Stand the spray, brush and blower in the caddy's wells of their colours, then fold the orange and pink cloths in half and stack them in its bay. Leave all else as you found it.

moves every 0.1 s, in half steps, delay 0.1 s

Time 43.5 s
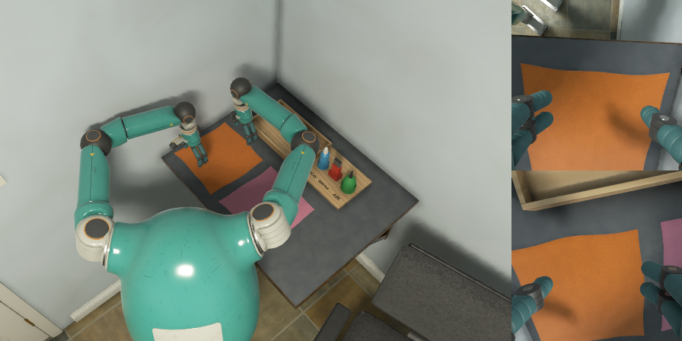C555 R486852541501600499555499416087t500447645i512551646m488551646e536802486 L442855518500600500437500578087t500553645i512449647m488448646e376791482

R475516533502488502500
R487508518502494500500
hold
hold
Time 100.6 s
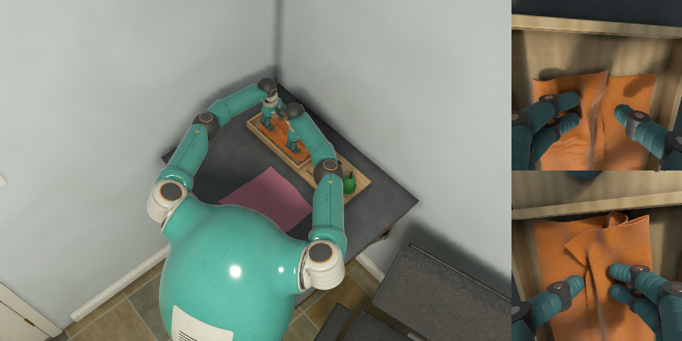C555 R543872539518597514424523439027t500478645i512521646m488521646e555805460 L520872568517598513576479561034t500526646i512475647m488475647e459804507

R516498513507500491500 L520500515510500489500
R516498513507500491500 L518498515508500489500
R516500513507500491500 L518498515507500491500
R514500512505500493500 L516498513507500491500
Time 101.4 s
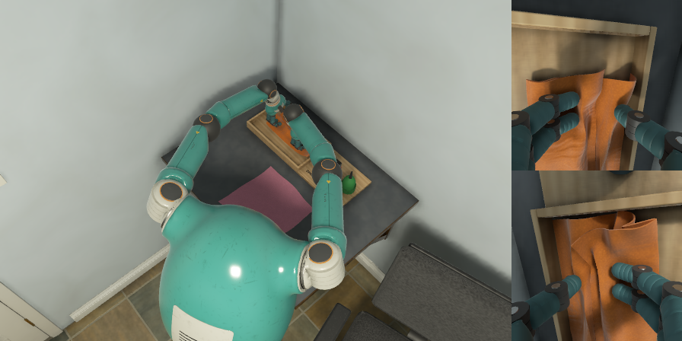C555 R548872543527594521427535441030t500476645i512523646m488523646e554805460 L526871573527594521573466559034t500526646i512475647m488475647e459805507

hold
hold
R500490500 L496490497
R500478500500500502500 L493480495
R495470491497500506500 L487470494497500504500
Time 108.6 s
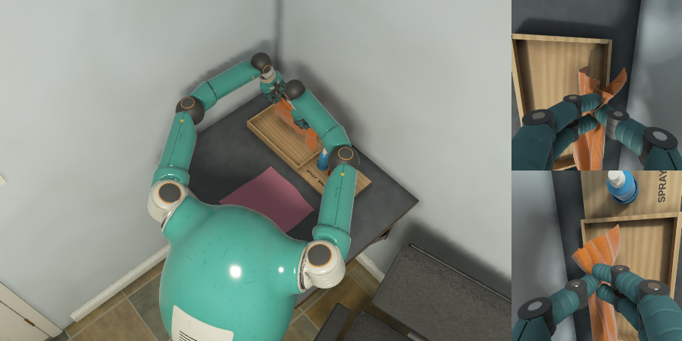C555 R548837539529593522427536441000t500494646i512504647m488506647e564787459 L522836571528593523573464558000t500506645i512496646m488494646e447788511

R518478517507500493500 L517480519505500491500
R511488510505500495500 L509488509503500494500
hold
hold
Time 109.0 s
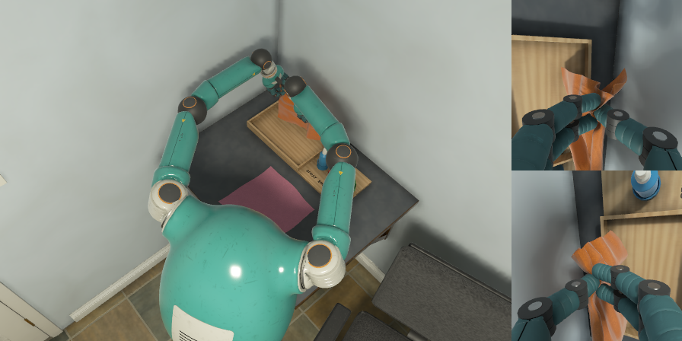C555 R551833543533591526429542443000t500494646i512504647m488506647e562784459 L525832574533591526571458557000t500506645i512496646m488494646e449787510

hold
hold
hold
hold
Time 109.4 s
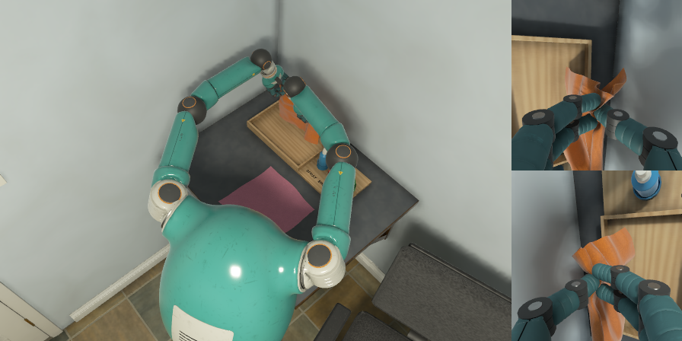C555 R550833543533591526429543443000t500494646i512504647m488506647e562784459 L525832574533591526571458557000t500506645i512496646m488494646e449787510

hold
hold
hold
hold
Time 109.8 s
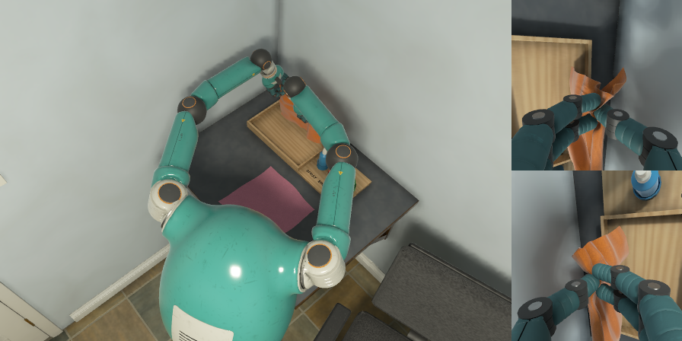C555 R550833543533591526429542443000t500494646i512504647m488506647e562784459 L525833574533591526571458557000t500506645i512496646m488494646e449787510

hold
hold
hold
hold
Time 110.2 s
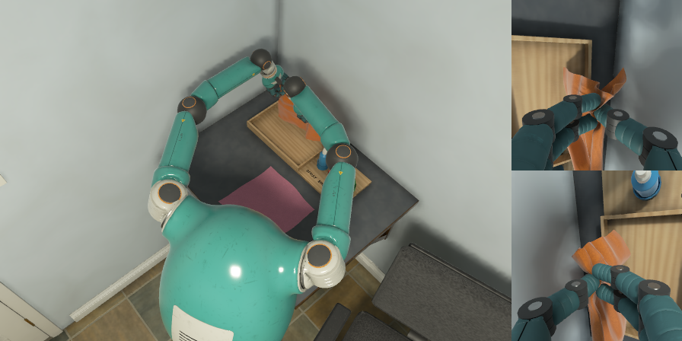C555 R550833543533591526429542443000t500494646i512504647m488506647e562784459 L525833574533591526571458557000t500506645i512496646m488494646e449787510

hold
hold
hold
hold
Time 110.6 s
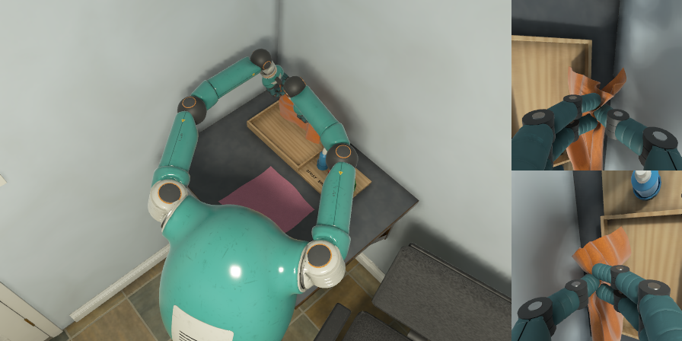C555 R550833543533591526429542443000t500494646i512504647m488506647e562784459 L525833574533591526571458557000t500506645i512496646m488494646e449787510

hold
hold
hold
hold
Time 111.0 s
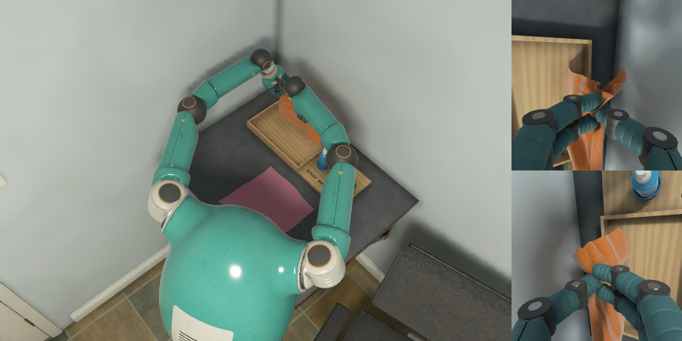C555 R550833543533591526429542443000t500494646i512504647m488506647e562784459 L525833574533591526571458557000t500506645i512496646m488494646e449787510

hold
hold
hold
hold
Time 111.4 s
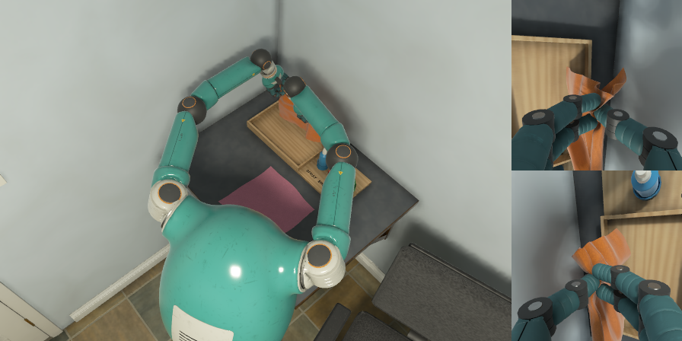C555 R550833543533591526429542443000t500494646i512504647m488506647e562784459 L525833574533591526571458557000t500506645i512496646m488494646e449787510

hold
hold
hold
hold
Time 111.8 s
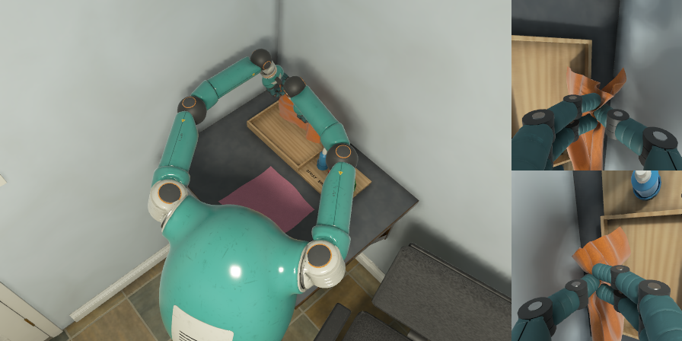C555 R550833543533591526429542443000t500494646i512504647m488506647e562784459 L525833574533591526571458557000t500506645i512496646m488494646e449787510

hold
hold
R485494490497500504500 L485496492497500504500
R467488481495500507500 L467490481495498507500
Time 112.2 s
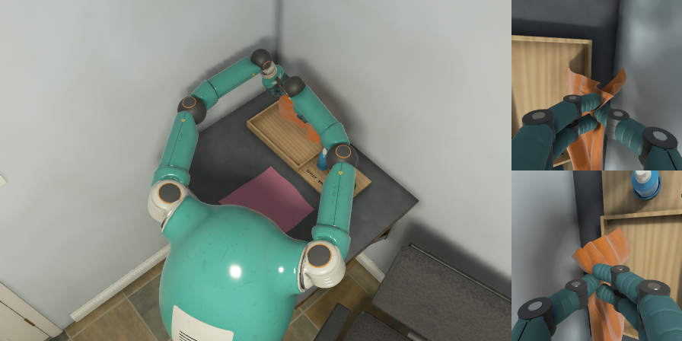C555 R550833542533591526429542443000t500494646i512504647m488506647e562784459 L525833574533591526571458557000t500506645i512496646m488494646e449787510

R448482470493498509500 L446482469493498509500
R433482461490498511500 L435478462492498511500
R425482458490498513500 L427480458490500511500e431474500
R424486458490498513500 L424484456488500512500
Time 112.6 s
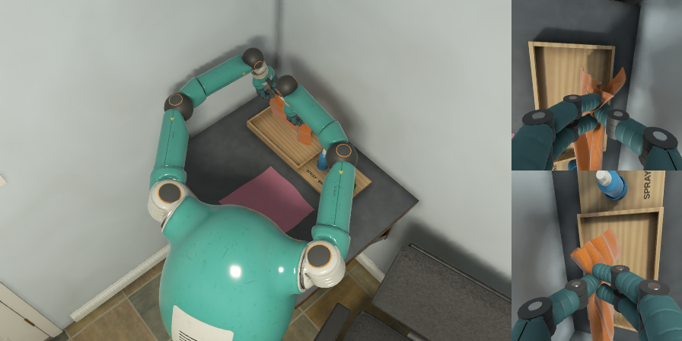C555 R538829535526594521427534440000t500494646i512504647m488506647e562782459 L513829567526594522573466560000t500506645i512496646m488494646e439784511

R424492458490500513500 L422492458488498512500
R420496457490500511500 L422498458490498511500
R417502459491500509500 L418502457490500511500
R417506459493500509500 L418504457493500509500
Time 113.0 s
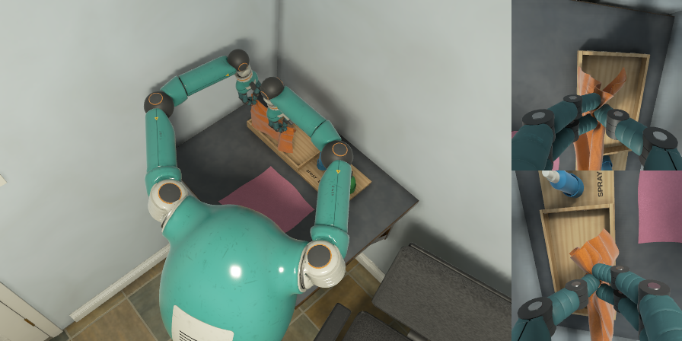C555 R521828526518597515425523438000t500494646i512504647m488506647e559782460 L496827558518597515574476562000t500506645i512496646m488494646e424780510

R417510459493500509500 L417508459493500509500
R417510459493500507500 L417510459493500507500
R417508459493500507500 L417510459493500507500
R415508459493500509500 L415508459493500509500
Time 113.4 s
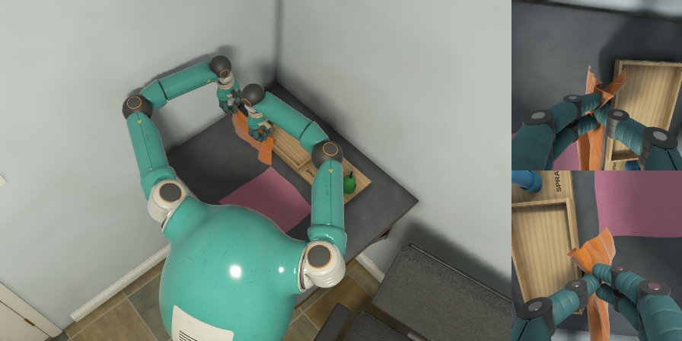C555 R503830517513599510424516437000t500494646i512504647m488506647e552783461 L478829549513599511576484563000t500506645i512496646m488494646e408779505

R415510459493500509500 L417508459493500509500
R417510459495500509500 L417508459493500507500
R417508459495500509500 L415510459493500507500
R417508459493500507500e450514498 L415508459493500509500
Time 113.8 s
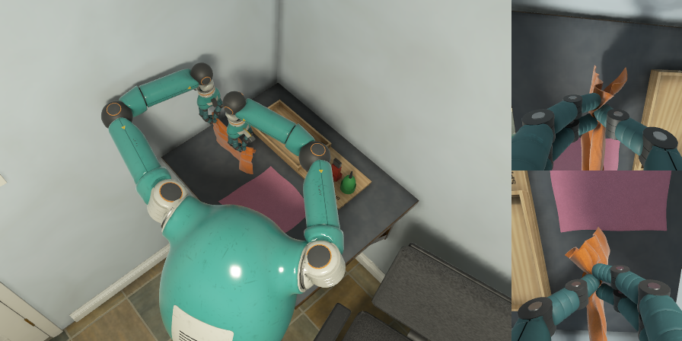C555 R485832508506600505423508436000t500494646i512504647m488506647e543785462 L459831539507600506576491564000t500506645i512496646m488494646e393777498

R419508459493500507500 L417508459493500509500
R421510462495500507500 L421510460493500507500
R432512467495500505500 L432514465493500505500
R447518476497500504500 L447518474495500503500
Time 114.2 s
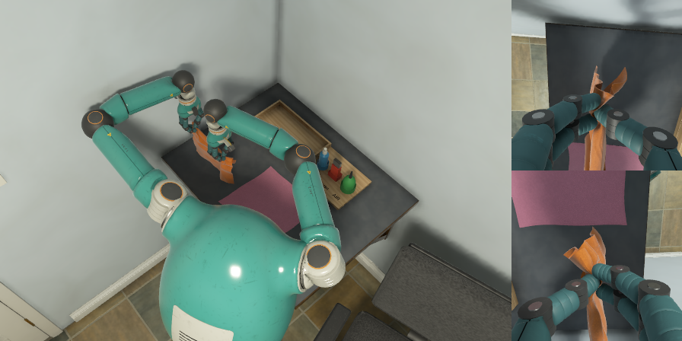C555 R468834499501600501423502436000t500494646i512504647m488506647e532787461 L442833531502600501577498564000t500506645i512496646m488494646e381774487

R473532490 L471530490
R498546502 L493544503
R516548513502500498500 L514548512502502498500
R523544520505500495500 L524544518505500495500
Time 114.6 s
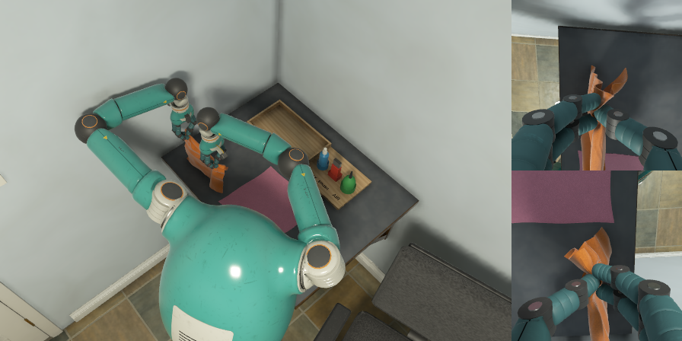C555 R463841497501600500423501436000t500494646i512504647m488506647e528790461 L437841529501600500577499564000t500506645i512496646m488494646e377774483

R529538525508500489500 L529540525510500489500
R532538527513500484500 L530538527512500486500
R534536528515500482500 L534536528515500482500e505502505
R534536528515500482500 L534534530515500482500e503502505
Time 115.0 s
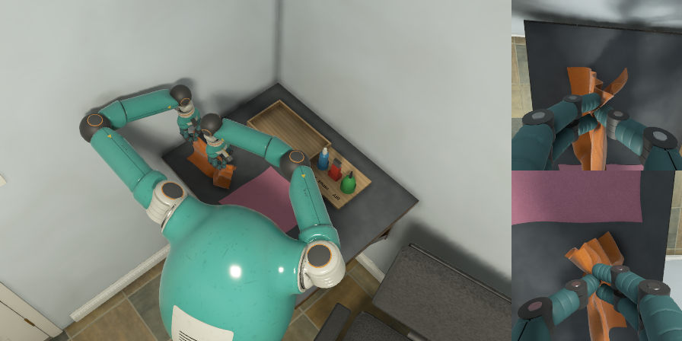C555 R470850503510599507424512437000t500494646i512504647m488506647e529794461 L443849534509599507576489564000t500506645i512496646m488494646e379777486

R534534528515500482500 L534532530515500482500e501514506
R532532527515500482500 L532534527515500482500e499516504
R532530527517500482500 L532530527517500480500
R535530526517500480500 L532530527517500480500
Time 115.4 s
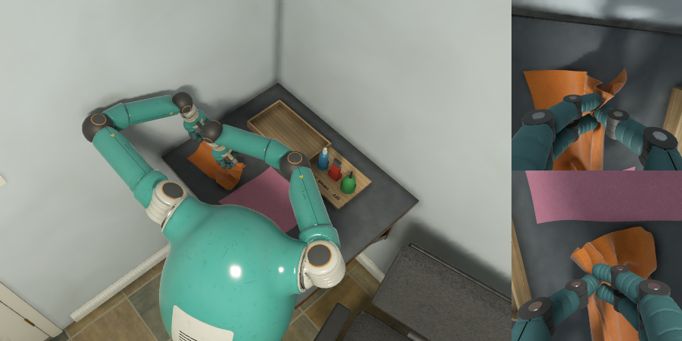C555 R477857509523596518426529439000t500494646i512504647m488506647e529795461 L451856541522596518574472561000t500506645i512496646m488494646e380779488

R534528528515500480500 L532528527517500480500
R532528527515500482500 L532528527515500482500
R525522522512500486500 L527522522513500484500
R518516515510500489500 L520516515510500489500
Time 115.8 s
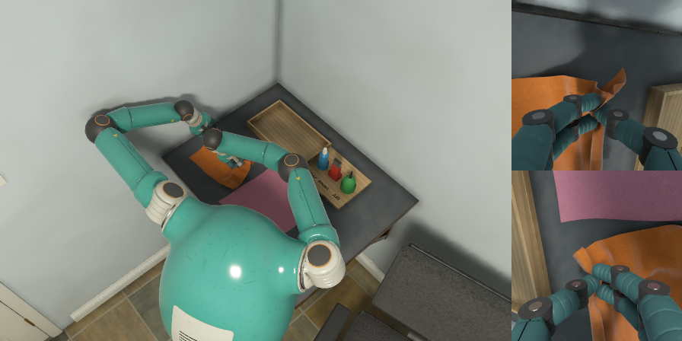C555 R485863515535589529432546443000t500494646i512504647m488506647e528797460 L458862547535589528569455557000t500506645i512496646m488494646e381783489

R511508508 L511508508507500495500
hold
L500500500500500498500
hold
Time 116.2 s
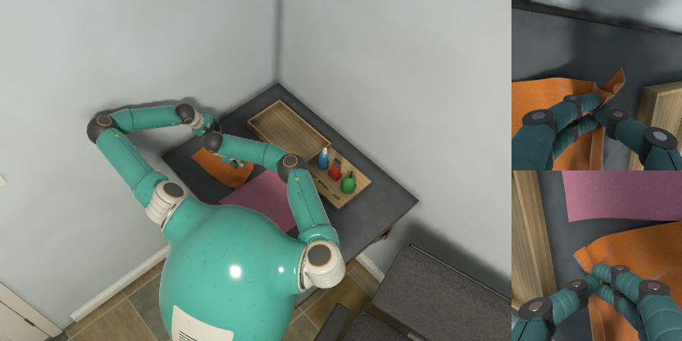C555 R487864517538587532433550445000t500494646i512504647m488506647e527798460 L461864548538587532567450555000t500506645i512496646m488494646e381785490

hold
hold
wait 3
R498512498 L498510500
R496524497 L496522497
